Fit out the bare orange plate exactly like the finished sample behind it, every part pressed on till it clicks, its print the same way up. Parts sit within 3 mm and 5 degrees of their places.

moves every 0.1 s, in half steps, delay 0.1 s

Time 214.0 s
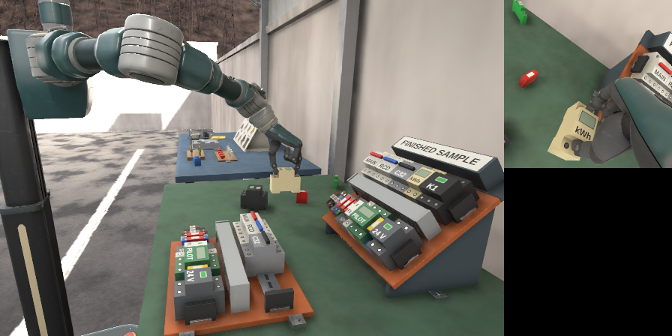C516 R526562462501600501599499512026t515517624i516572625m506545563r490542557l478541552e455491392

R472490368500494502500e416500415
R472488368500494500500e413502426
R473488370500496500500
R473490370500496500500
R473494370500494500500
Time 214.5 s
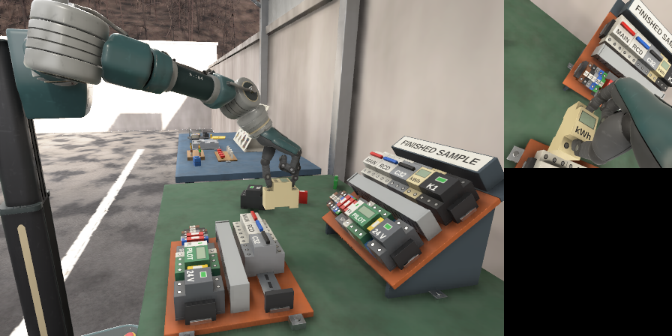C516 R520560427501600501599499516026t515517624i516572625m506545563r490543556l478542551e433491371

R473496370
R475496372498496500500
R476500378498494500500e441508481
R479510404e460510489
R484526433
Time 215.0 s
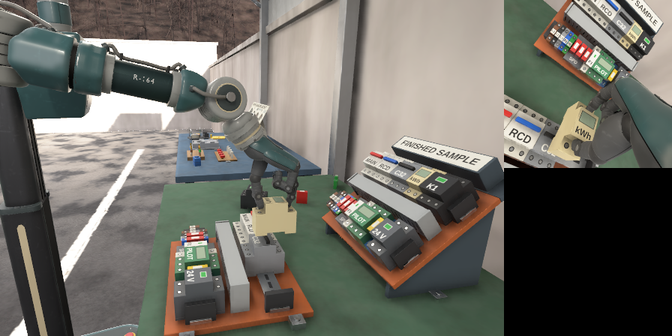C516 R514560393501600500598499520026t515517624i516572625m506545563r490543556l478542551e413493362

R492552469
R495576491
R496574502
R496556502
R496528500
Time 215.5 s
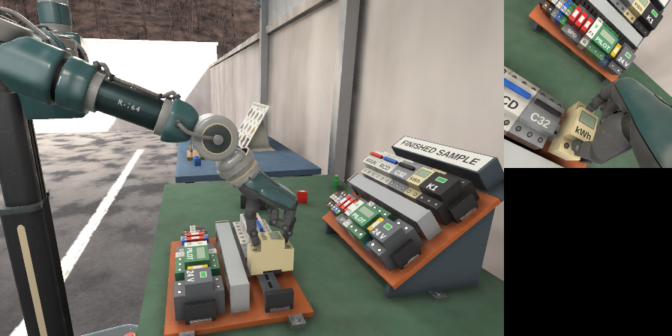C516 R512574384501600500598499521026t515517624i516572625m506545563r490543556l478542551e414493362

hold
R496496502
hold
hold
hold
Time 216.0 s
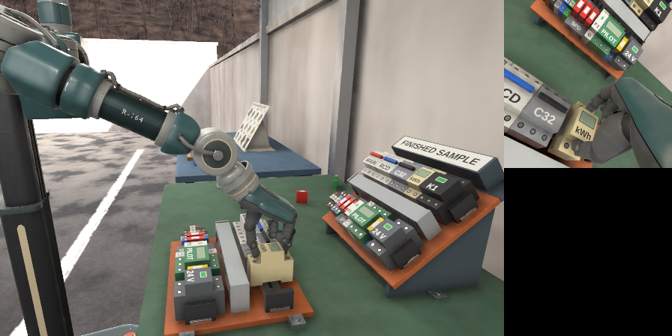C516 R512578384501600500598499521026t515517624i516572625m506545563r490543556l478542551e415493363

R496496504
hold
R496496504
hold
hold
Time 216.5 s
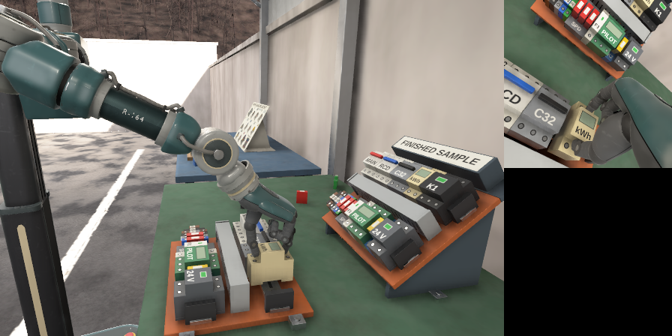C516 R512578384501600500598499521026t515517624i516572625m506545563r490543556l478542551e415493363

R493504513
R490512519
R488522516
R489528505
R488530499498500502500
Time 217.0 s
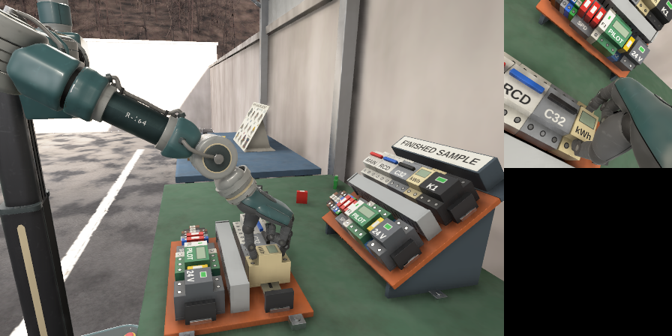C516 R511582386501600500598499521026t515517624i516572625m506545563r490543556l478542551e416493363

R486534500
R488536497
R488530497
R490522499
R494512499498500504500
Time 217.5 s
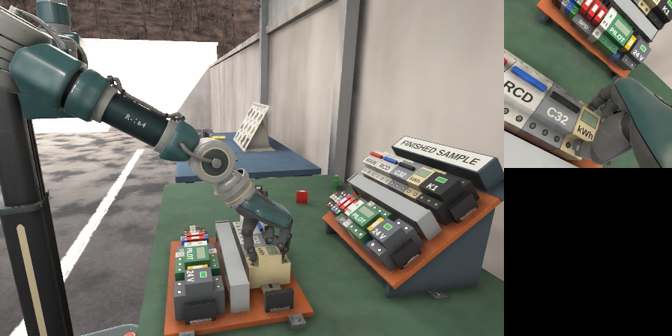C516 R511582386502600500598498521025t514518624i515572625m506545563r490543556l478542551e418493364

R496502500500500502500
R498494502500500500500
R498492502
hold
hold
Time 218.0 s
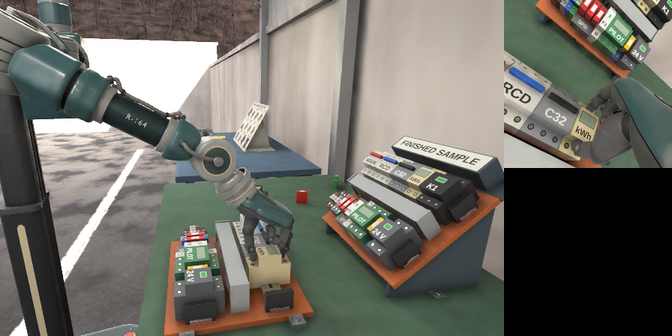C516 R511582386501600500598499521026t515517624i516571625m506545563r490543556l478542551e417493363

R496494504t500514498i501487497
Rt500505499i500496499
R496492502t500499500i500501500
R496488504t500499500i500501500
R499472508t500498500i500501500
R500456516t500498500i500502500
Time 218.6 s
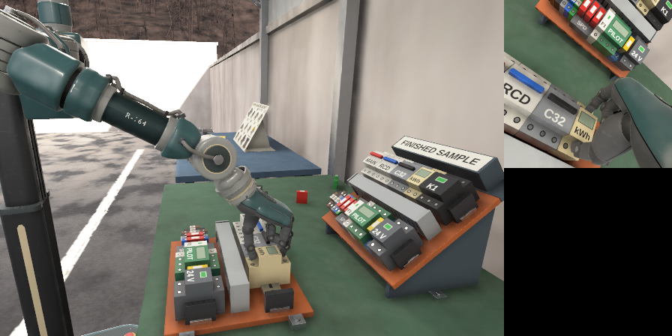C516 R511581386501600500598499521029t515515625i515573625m506545563r490543556l478542551e416493363

R509454543500504500500t500495500i500507500m500500502r500499501l500499501
R519462576500508500500t500491500i500512500m500499506r500499504l500499504
R529470607500510500500i500512500m500500506l500499503
R535474623500512500500t500496500m500500506r500499507l501498504
R535476631500512500500m500500505l501498503
